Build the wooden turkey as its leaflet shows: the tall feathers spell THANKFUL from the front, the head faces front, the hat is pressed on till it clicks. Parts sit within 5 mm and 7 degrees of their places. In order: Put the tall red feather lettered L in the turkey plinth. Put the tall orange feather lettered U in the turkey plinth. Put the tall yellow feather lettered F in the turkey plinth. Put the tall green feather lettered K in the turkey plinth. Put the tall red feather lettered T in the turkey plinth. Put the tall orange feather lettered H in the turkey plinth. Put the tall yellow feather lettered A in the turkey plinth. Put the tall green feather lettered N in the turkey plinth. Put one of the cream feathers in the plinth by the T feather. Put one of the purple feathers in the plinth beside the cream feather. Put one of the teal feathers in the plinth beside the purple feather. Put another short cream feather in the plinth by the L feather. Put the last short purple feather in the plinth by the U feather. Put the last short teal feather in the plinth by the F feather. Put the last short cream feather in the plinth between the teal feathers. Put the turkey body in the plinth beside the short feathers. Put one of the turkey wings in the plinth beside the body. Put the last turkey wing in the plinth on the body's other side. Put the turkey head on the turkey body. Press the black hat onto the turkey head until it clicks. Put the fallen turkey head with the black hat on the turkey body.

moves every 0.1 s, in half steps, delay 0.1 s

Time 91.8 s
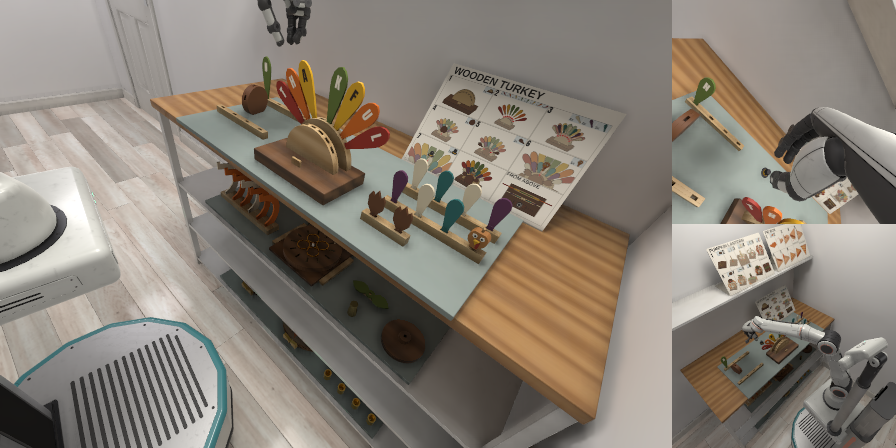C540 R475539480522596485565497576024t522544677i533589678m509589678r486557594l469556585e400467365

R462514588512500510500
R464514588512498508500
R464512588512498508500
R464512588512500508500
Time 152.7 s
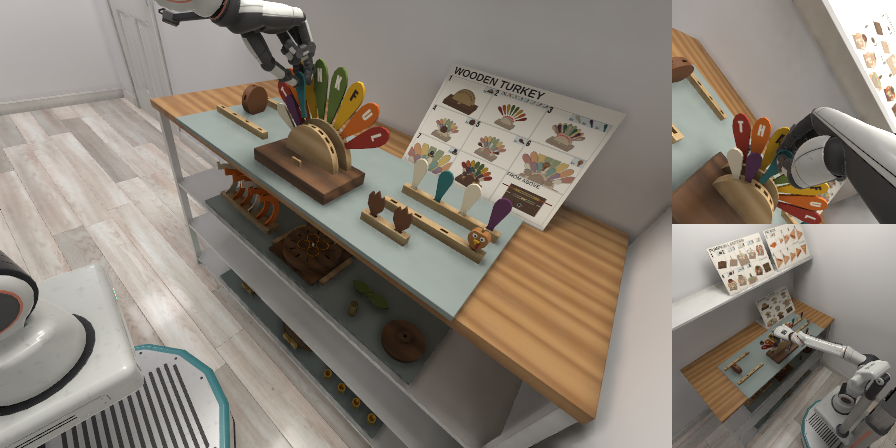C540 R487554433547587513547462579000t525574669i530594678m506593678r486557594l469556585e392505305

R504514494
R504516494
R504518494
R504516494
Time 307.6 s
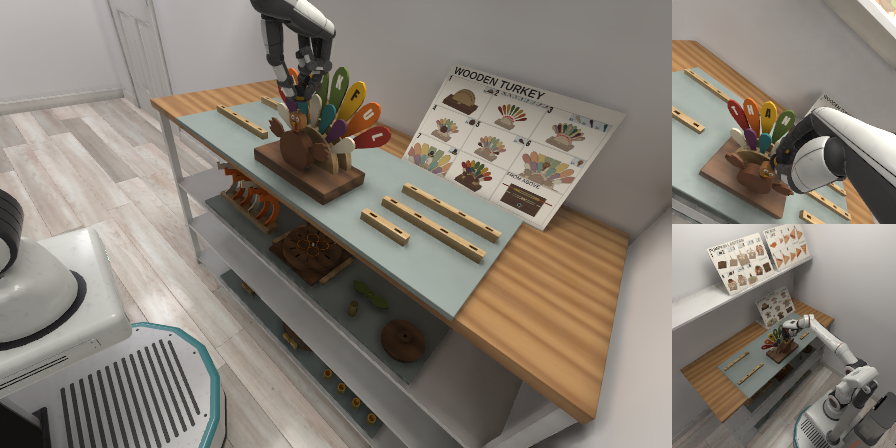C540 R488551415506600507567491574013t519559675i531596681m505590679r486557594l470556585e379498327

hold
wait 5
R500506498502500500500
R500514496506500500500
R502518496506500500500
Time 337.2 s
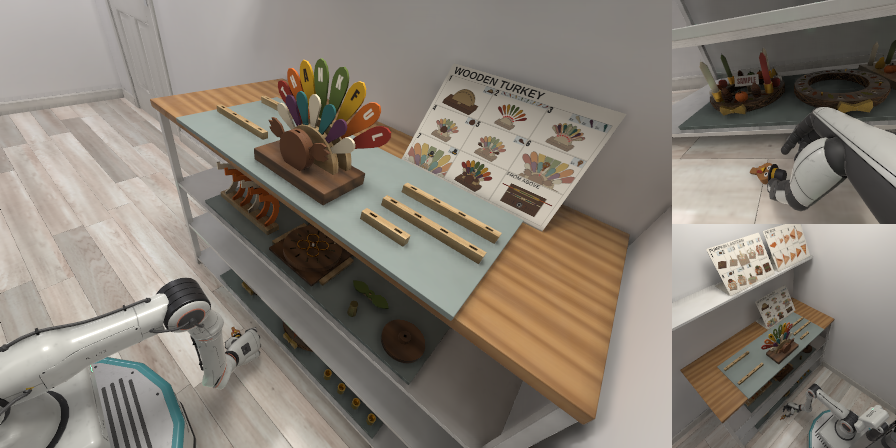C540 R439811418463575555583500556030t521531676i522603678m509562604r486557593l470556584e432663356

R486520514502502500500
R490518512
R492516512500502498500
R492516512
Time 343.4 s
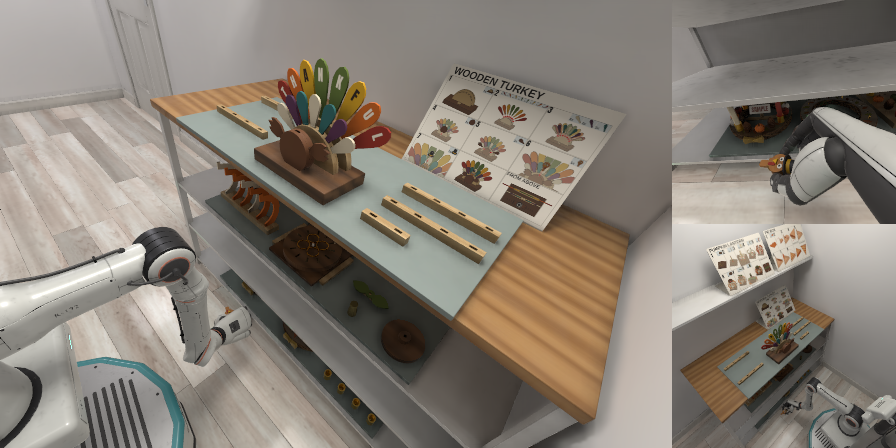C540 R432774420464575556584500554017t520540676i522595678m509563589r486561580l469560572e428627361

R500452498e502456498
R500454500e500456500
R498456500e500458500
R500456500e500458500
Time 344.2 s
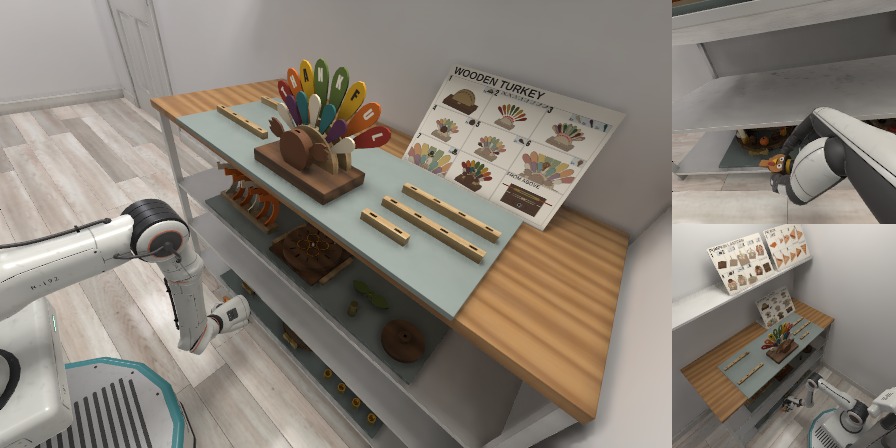C540 R432754420464575556584500554017t520540676i522595678m509563589r486561580l469560572e428606361

R500466500e500466498
R500476500e500478498
R500486500
Re500496500
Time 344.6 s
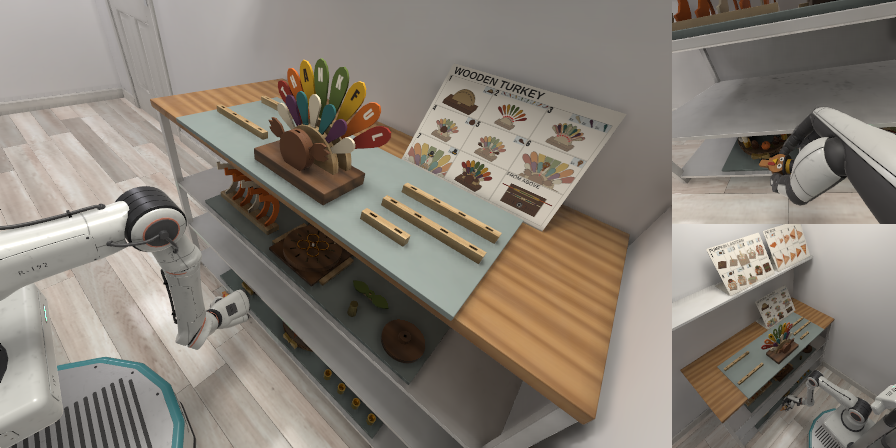C540 R432749420464574556584500554017t520540676i522595678m509563589r486561580l469560572e428602361

hold
hold
Rt503513497
hold
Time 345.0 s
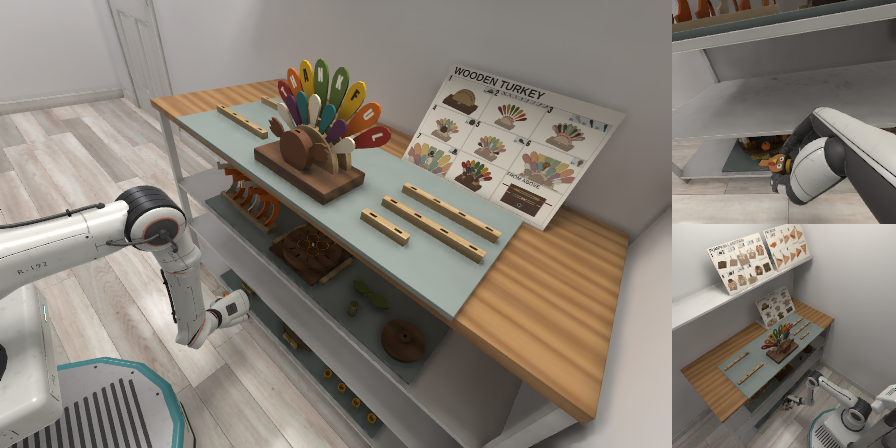C540 R432749420464575556584500554017t520540676i522595678m509563589r486561580l469560572e428601361

R500488496
R500468492500498498500
R500446488500494496500
R500426484500492494500
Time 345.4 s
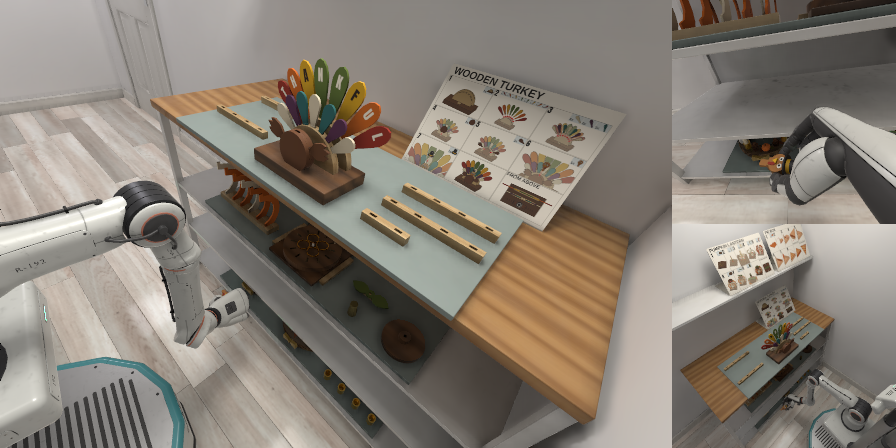C540 R433743419464575555583499555018t522540676i522594678m509563589r486561580l469560572e429595360

R500410482500492494500
R500398480500492494500
R500394478500490494500
R498394478500488494500
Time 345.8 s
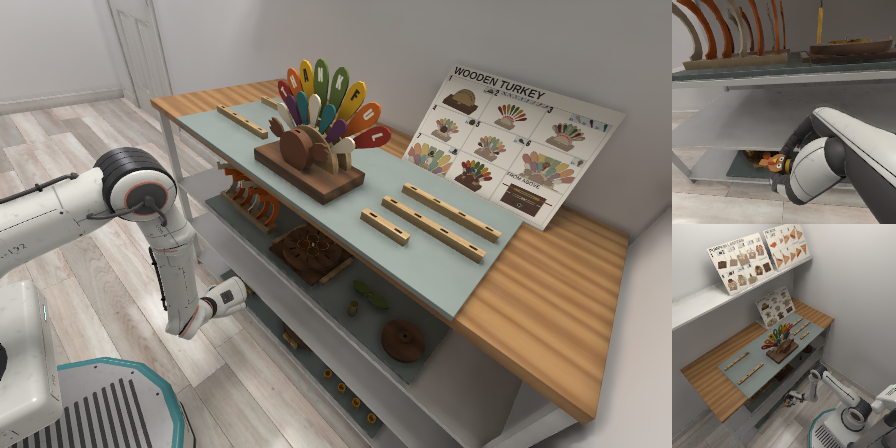C540 R433725415466578553581495559018t522540676i522594678m509563589r486561580l469560572e429580357

R500394478500488492500
R500394476502490492500
R500392476502490494500
R498394478500488494500
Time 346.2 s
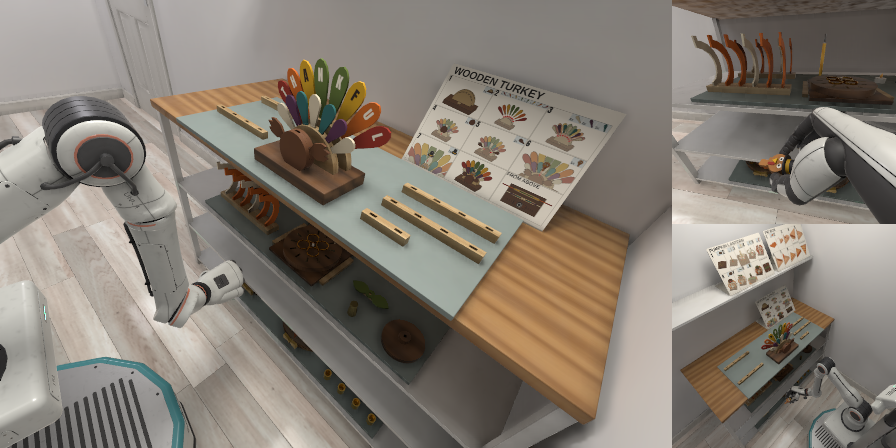C540 R433702410468580551576489564018t522540676i522594678m509563589r486561580l469560572e426557349

R500394478500488492500
R502392478500486492500
R504392478500486490500
R504392480500484488500
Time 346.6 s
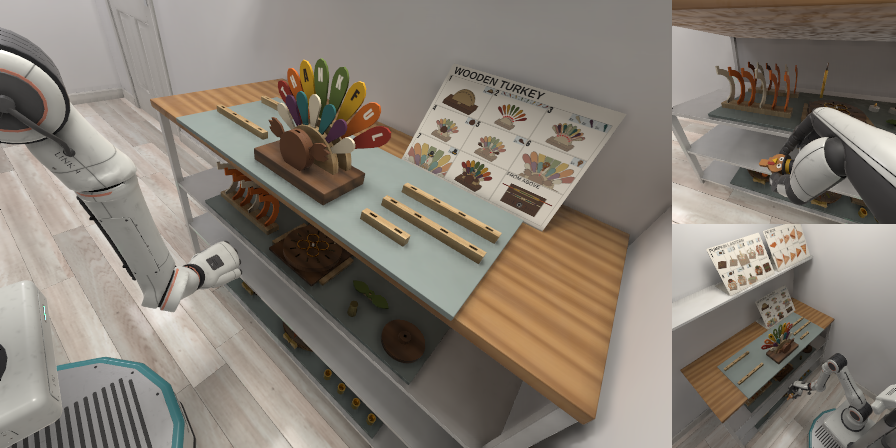C540 R433679405470583548569485570018t522540676i522594678m509563589r486561580l469560572e418536337

R504394482500482488500
R506394484498482486500
R508394484498480484500
R510392484498478482500
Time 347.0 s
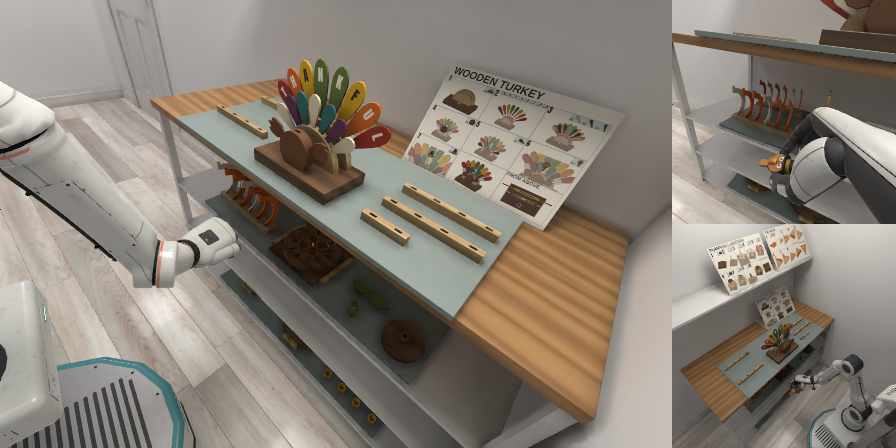C540 R435654400475587543557477579018t522540676i522594678m509563589r486561580l469560572e398516318

R510396484498478482500
R510400486500478482500
R512402488500478480500
R514402488498478480500
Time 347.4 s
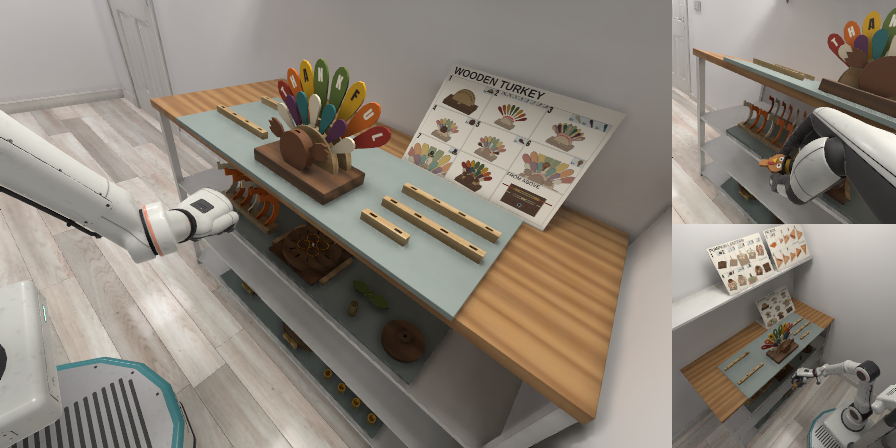C540 R437632397482590539540470587018t522540676i522594678m509563589r486561580l469560572e381509305

R512400488498478480500
R512400488498476480500
R512394486498476480500
R512392486498476480500
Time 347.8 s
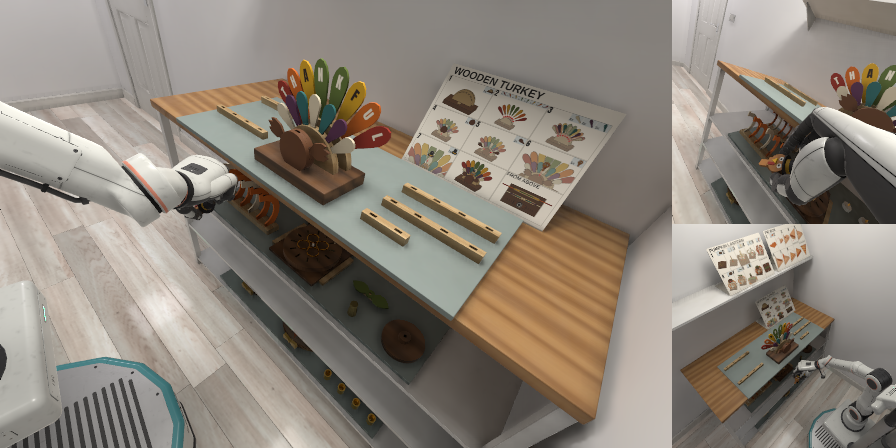C540 R440614395490593536522467592018t522540676i522594678m509563589r486561580l469560572e371507299

R514392488498474478500
R516394488498474478500
R520396492496474478500
R524402496496474476500
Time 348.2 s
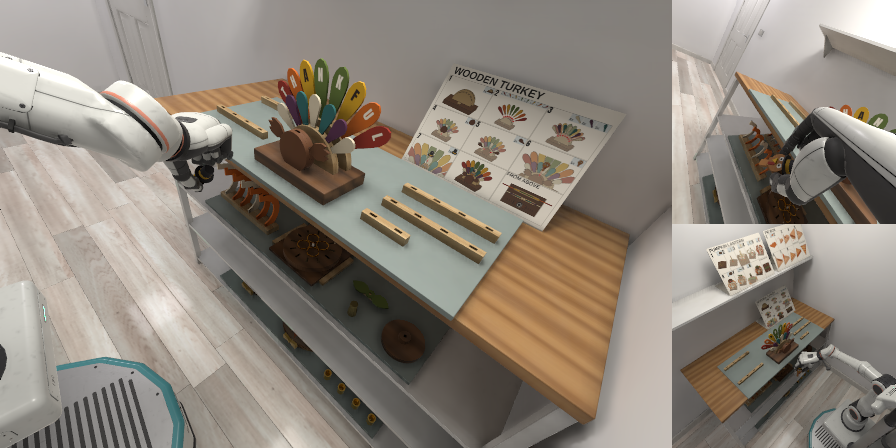C540 R443591392500594534499466594018t522540676i522594678m509563589r486561580l469560572e362507294

R530412502498472476500
R534422506498474478500
R538432512498474478500
R540438516498474476500
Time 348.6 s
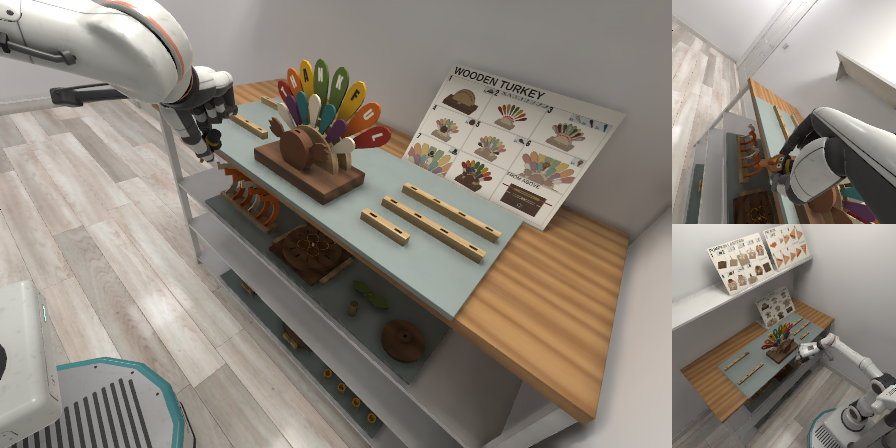C540 R450573392511594533475471592018t522540676i522594678m509563589r486561580l469560572e364507295

R544448518498476476500
R546454522498476478500
R548458524500476478500
R548460526500476478500
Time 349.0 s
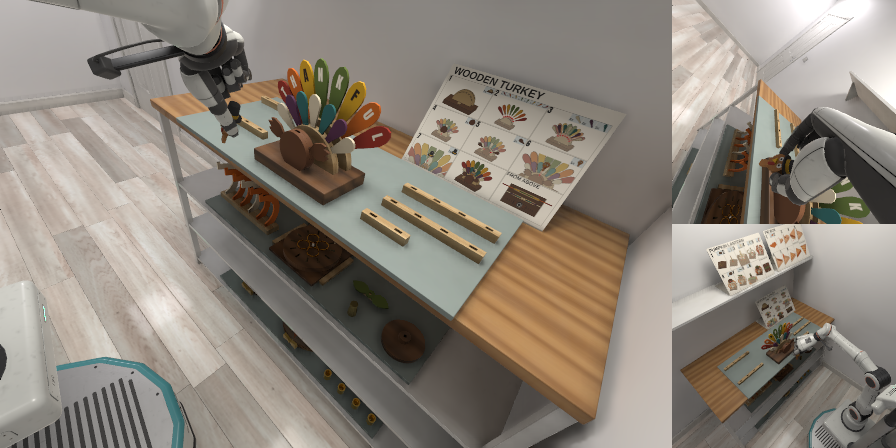C540 R460562397521592534453479586018t522540676i522594678m509563589r486561580l469560572e373508300

R548460524500476476500
R546462524498476476500
R546462524498476476500
R548460524500478476500
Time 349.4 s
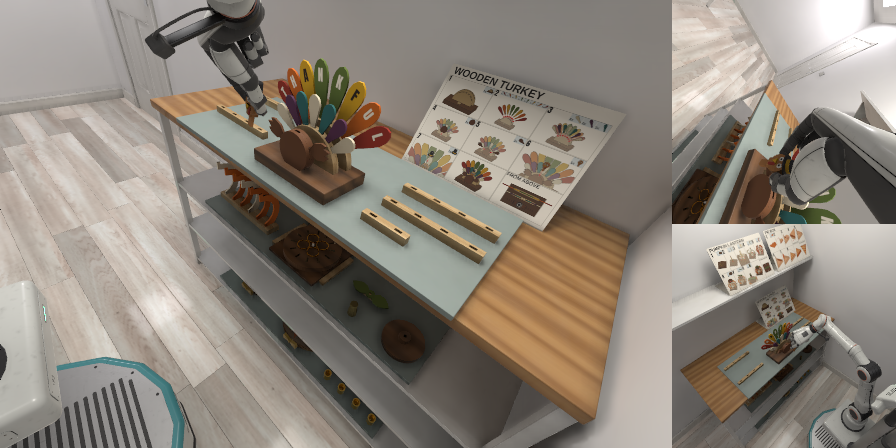C540 R471553403531587538435490576018t522540676i522594678m509563589r486561580l469560572e385510306

R550466524500478478500
R550480528500480480500
R550498534500484482500
R542516536500490488500
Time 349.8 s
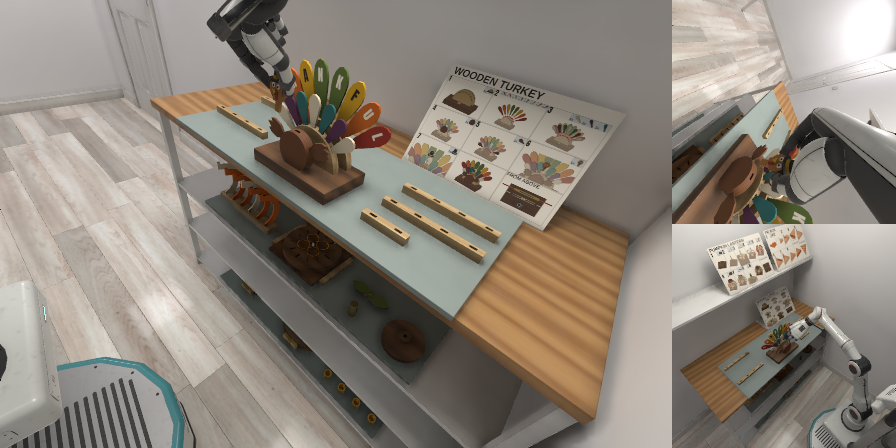C540 R484548410538582543422503563018t522540676i522594678m509563589r486561580l469560572e401516316

R532528532
R524530524
R514520514
R504508504
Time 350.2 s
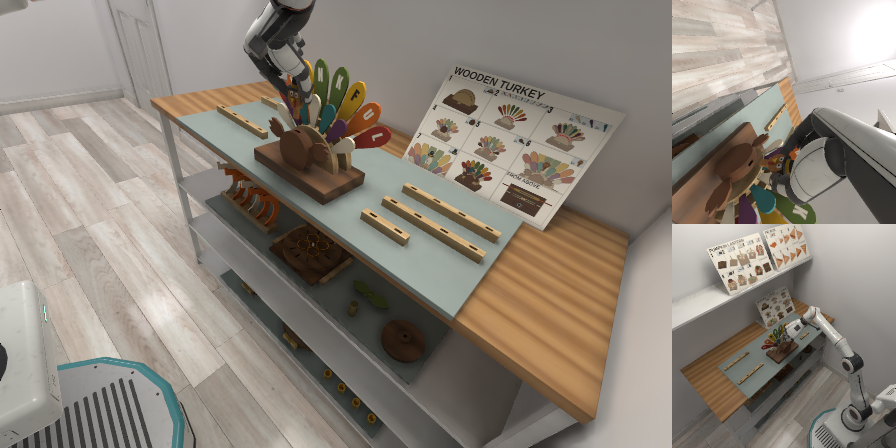C540 R489553416539582543421505561018t522540676i522594678m509563589r486561580l469560572e406520320

hold
hold
hold
hold
hold
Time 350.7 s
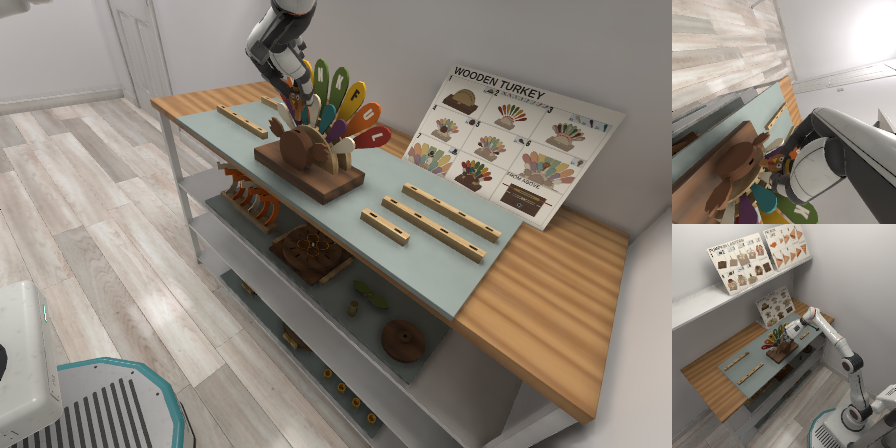C540 R490554416539581544421505562018t522540676i522594678m509563589r486561580l469560572e406520320

hold
R498498496
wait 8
R500504500502500500500
R500512500t503513497i501486496
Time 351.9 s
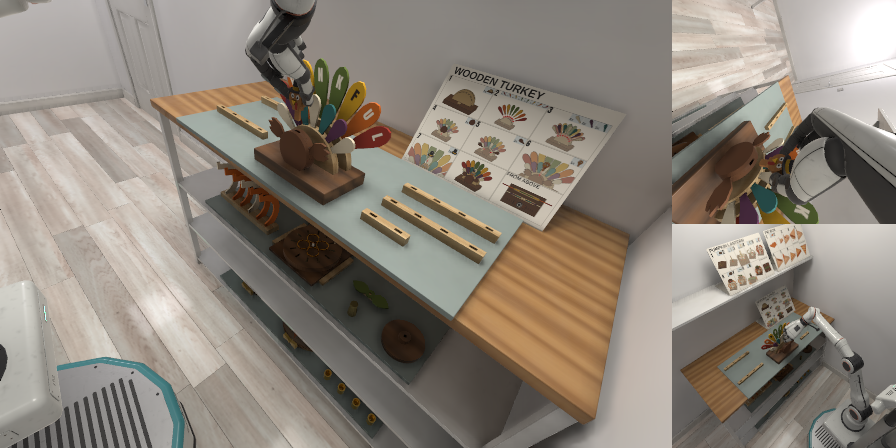C540 R490554416539581544421505562018t522540676i522594678m509563589r486561580l469560572e406520320

R500518498502500498500
R498518498504502498500
R498518498
R498514498
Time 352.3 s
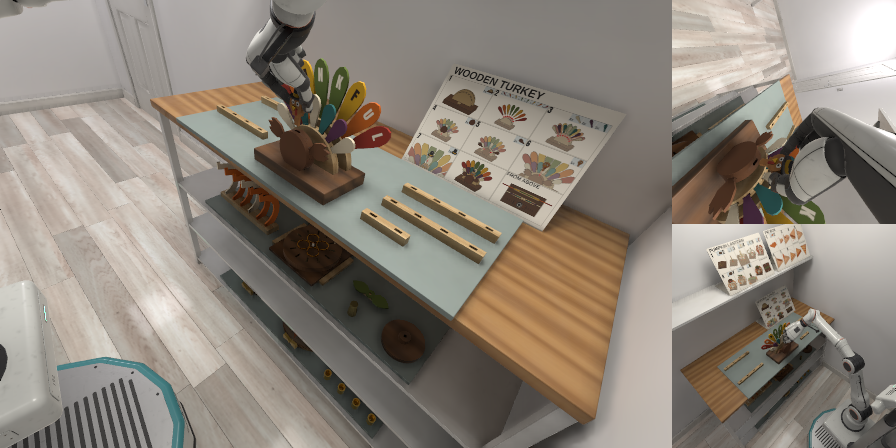C540 R490558416540580545422504563018t523540676i521594677m509563589r486561580l469560572e404519318

hold
R498500498t500513497i502487497
hold
hold
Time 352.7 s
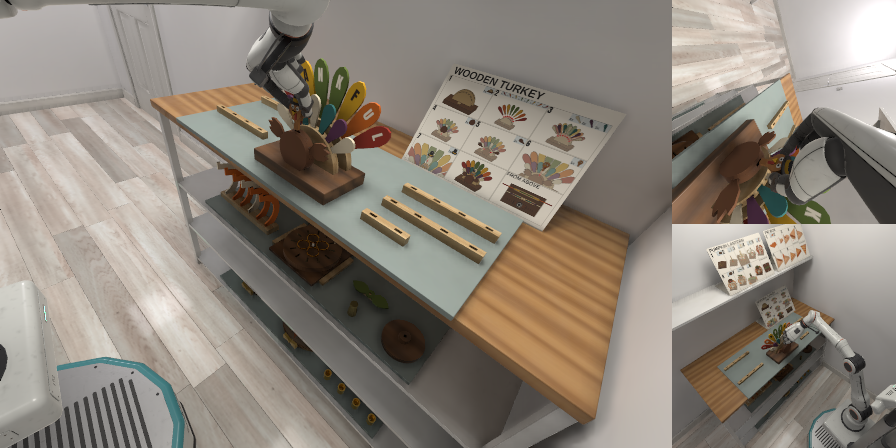C540 R490560416540580545422504563018t523540676i521594677m509563589r486561580l469560572e404519318

hold
hold
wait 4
R498498500500498498500
R498498500498498498500t499513497
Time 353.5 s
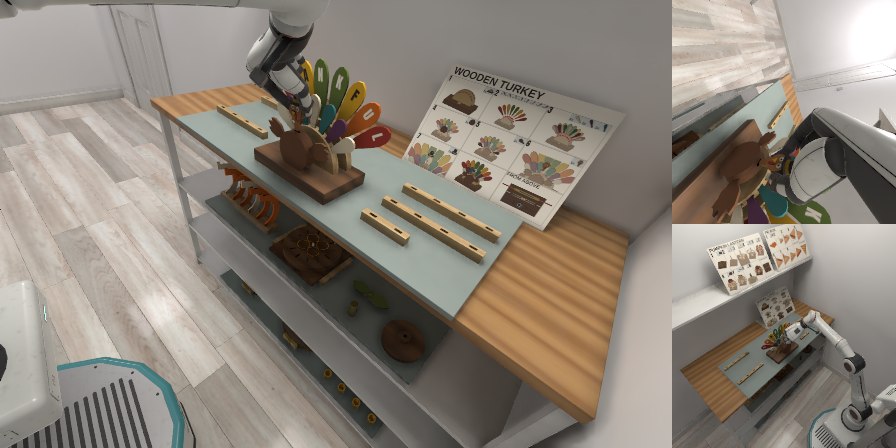C540 R490560416540580545422504562018t523540676i521594678m509563589r486561580l469560572e404519318

hold
hold
R500498498500498498500
hold
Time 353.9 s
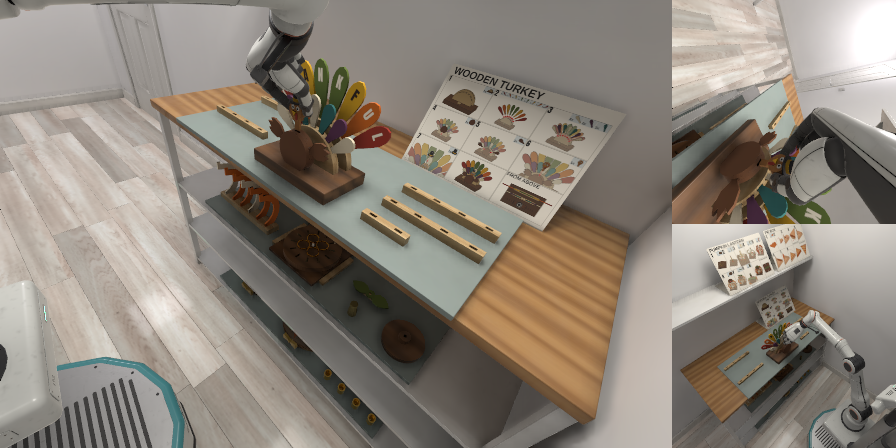C540 R490560417541580545421506561018t521540676i522594678m509563589r486561580l469560572e404519319

R498498498
R498498498498498500500
R498498498498498498500
hold
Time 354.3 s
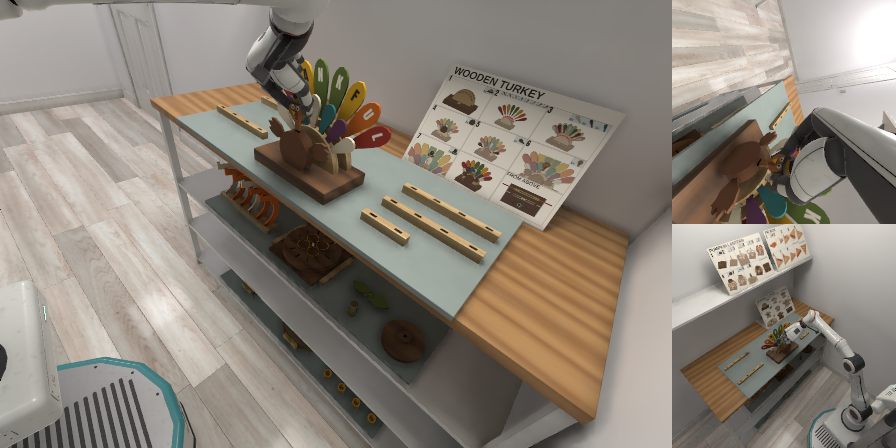C540 R490560417540580545420506560018t521540676i522594678m509563589r486561580l469560572e405519319

hold
hold
R498498500498498498500
R498502500
R498504500
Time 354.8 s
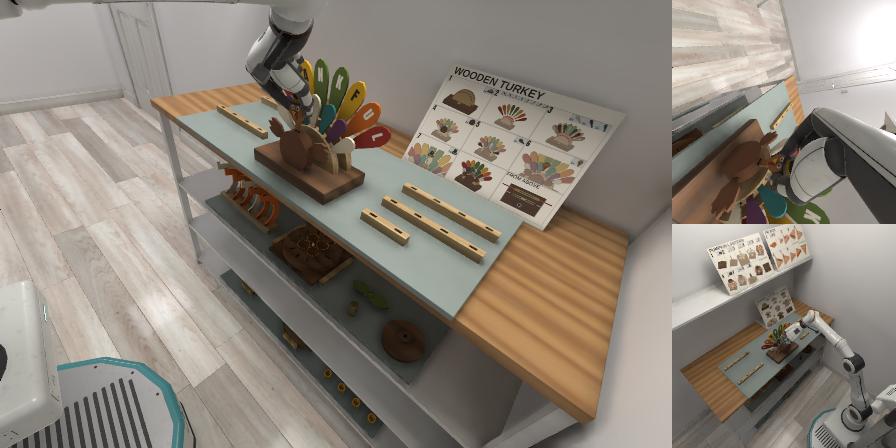C540 R490560417541580544420508560018t521540676i522594678m509563589r486561580l469560572e405519319

R500504498
R500504498
hold
R500504498
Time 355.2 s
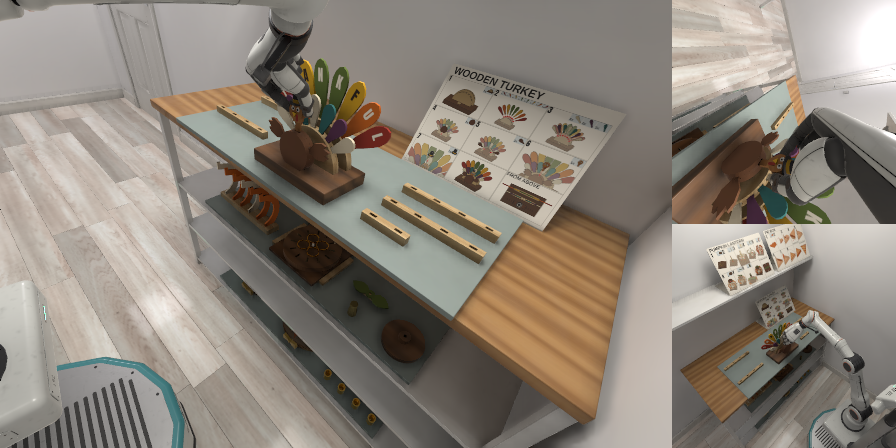C540 R490561417541580544420508559018t520540676i521594678m509563589r486561580l469560572e404519319

hold
hold
hold
Rt503513497
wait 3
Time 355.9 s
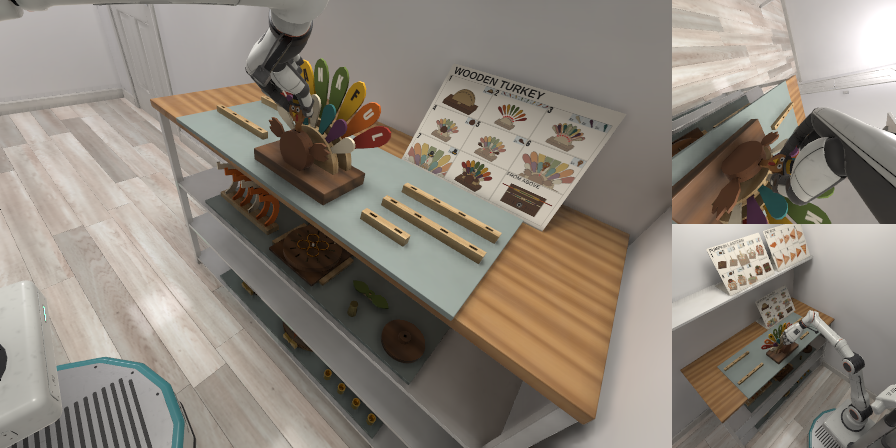C540 R490561417541580544420508559018t520540676i521594678m509563589r486561580l469560572e404519319

R498502498500502502500
R498500498502504502500
R498500496502504502500
hold
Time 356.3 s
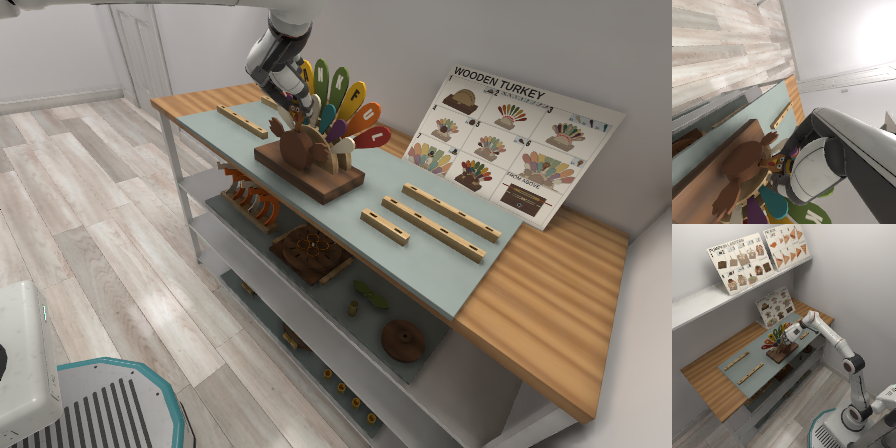C540 R490561417541580544421507561018t520540676i521594678m509563589r486561580l469560572e404519319

hold
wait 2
R498500496
hold
hold
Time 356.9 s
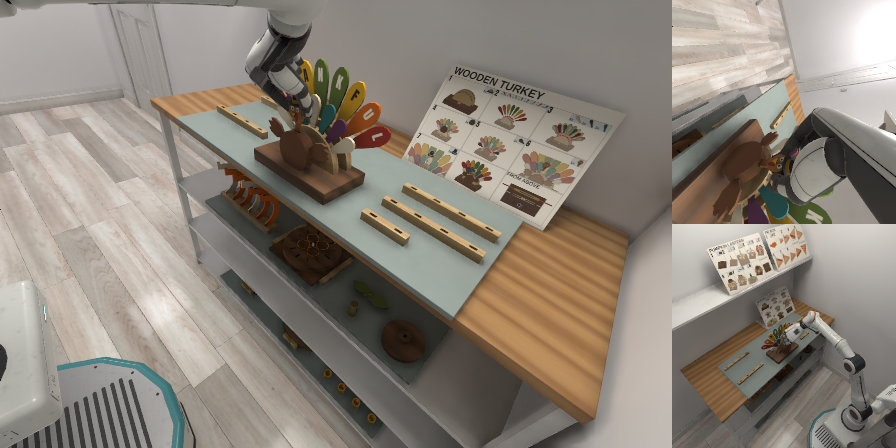C540 R489561416541580544421507561018t521540676i521594678m509563589r486561580l469560572e403518318

hold
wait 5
R500498500500502502500
R500494500498502504500
R500494500494500504500
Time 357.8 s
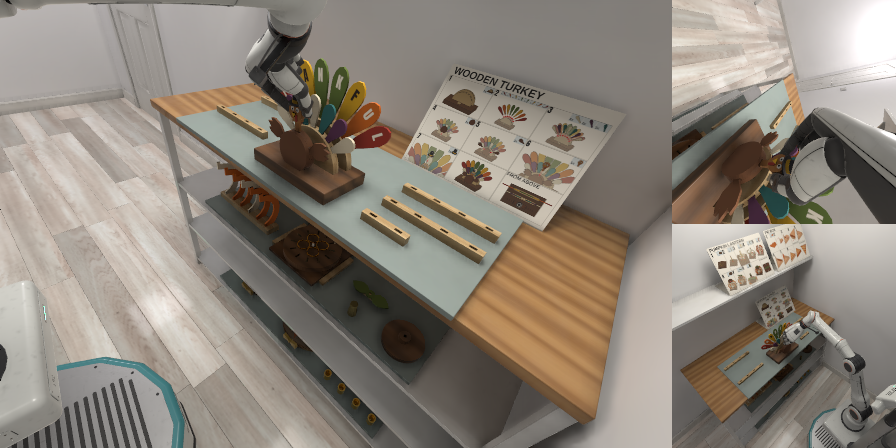C540 R490561416541580544422506562018t521540676i521594678m509563589r486561580l469560572e404518319

R498494500494500504500
R498494500
hold
R498496498500500500500
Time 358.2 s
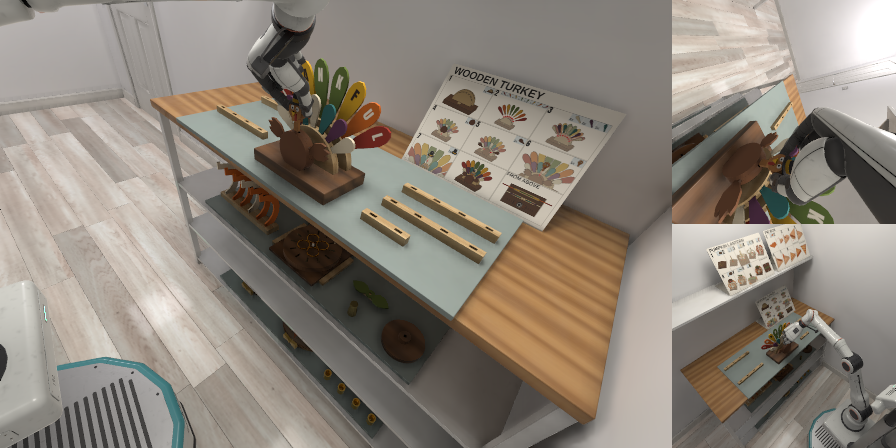C540 R490560416539583541422506562018t521540676i522594678m509563589r486561580l469560572e406520320

hold
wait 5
R500498498502500500500
R500498498504502498500
hold
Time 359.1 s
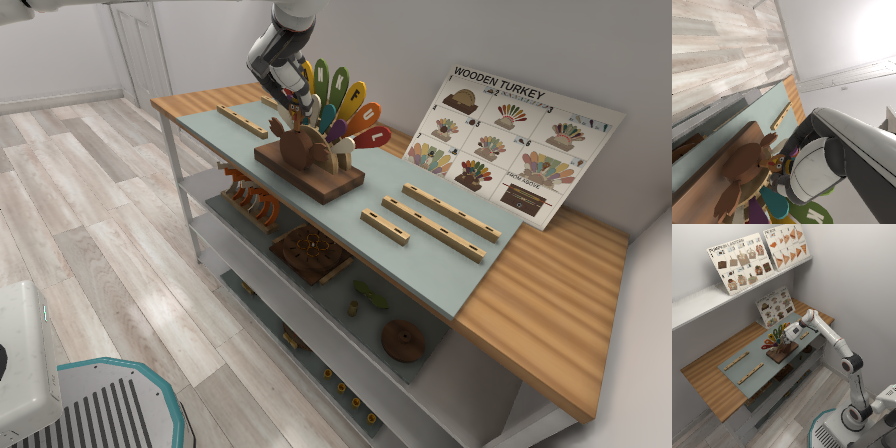C540 R490560417539582541422506562018t521540676i522594678m509563589r486561580l469560572e406520320

R500500498
R500504498
R500504498
R498504498
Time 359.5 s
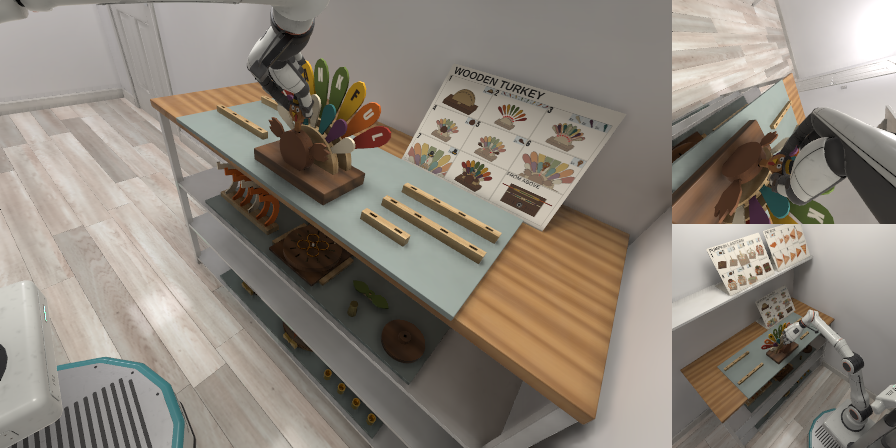C540 R490561417540582542422506563018t521540676i522594678m509563589r486561580l469560572e405520320

R498504498
hold
hold
hold
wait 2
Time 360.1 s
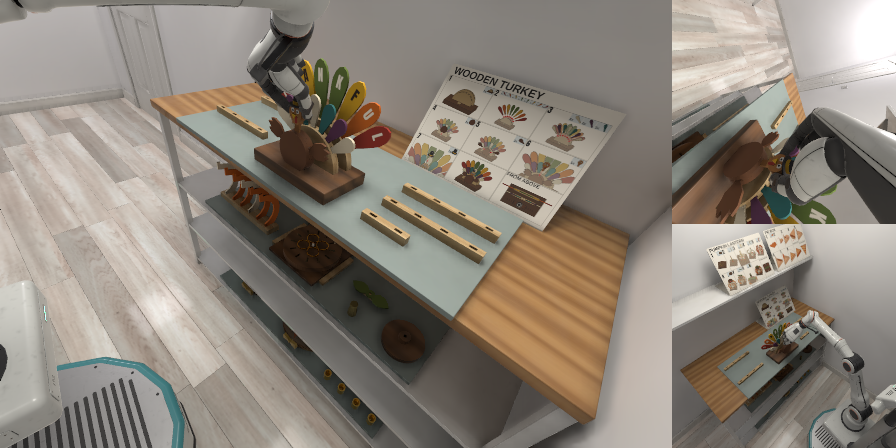C540 R490562417540582542422506563018t521540676i522594678m509563589r486561580l469560572e405519320

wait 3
R498502498502500500500
R498504496502500498500
R498506496502500498500
R498508496
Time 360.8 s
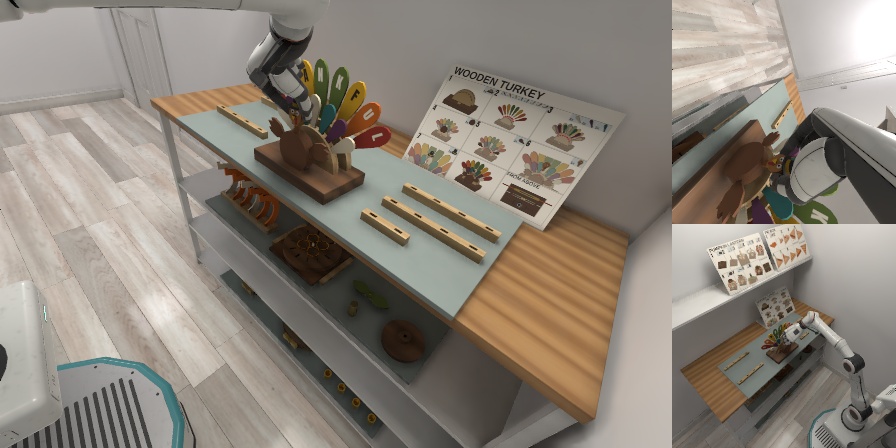C540 R490563416540581543422506563018t521540676i522594678m509563589r486561580l469560572e404519319

R498514496
R498516498
R498510498
hold
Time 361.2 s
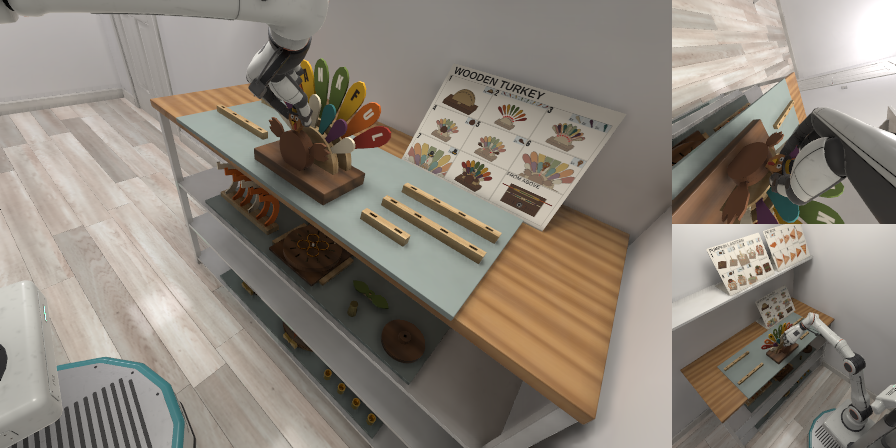C540 R490566416541581543422506563018t521540676i522594678m509563589r486561580l469560572e403518318

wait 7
Rt501507498i501493498
Rt500501500i500499500
Rt500499500i500501500
Rt500499500i500502500
Rt500498500i500502500
Rt500498500i500502500
Rt501491500i500508500m500499505r500499502l500499502
